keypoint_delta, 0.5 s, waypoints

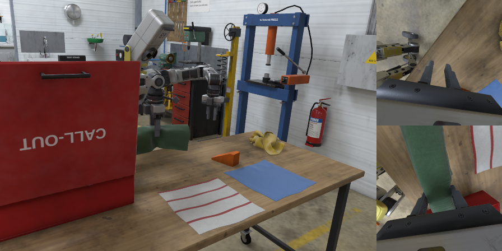R -118 387 1198, 0 100 0, 40 0 -92, 51. L 150 429 1625, 0 100 0, 88 0 -47, 28. Base. Camera 573, 1 28 96, 100 -5 0

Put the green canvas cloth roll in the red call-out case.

R426486455521500495476501503 L500500500 B500500500
